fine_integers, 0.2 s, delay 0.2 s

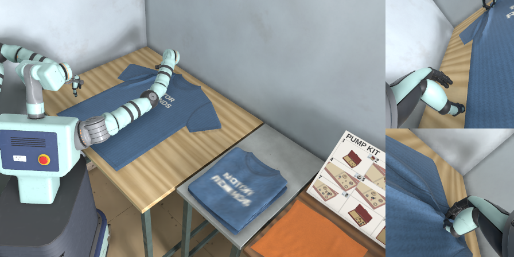R 752 -477 11, 0 0 -100, 95 32 0, 4, tips 14 37 99, 18 51 102, 4 55 102. L 465 -73 92, 0 0 -100, -100 -3 0, 50, tips 13 -8 105, 18 -71 106, 4 -70 105. Base. Camera -887 -622 1174, 72 -2 -69, 2 -100 5
75201,-47742,1062,18371,25473,31,362,1431,3665,9915,1775,5076,10229,362,5499,10247,46457,-7271,9204,-22487,21919,63,4999,1283,-792,10469,1770,-7053,10553,357,-7049,10508,0,0,0

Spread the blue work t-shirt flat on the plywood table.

75080,-47723,878,18378,25474,19,2310,1265,2052,10413,1778,5765,10499,359,5849,10508,46405,-7260,9242,-22481,21915,52,5005,1296,-762,10469,1767,-7073,10553,356,-6997,10533,-2,16,2
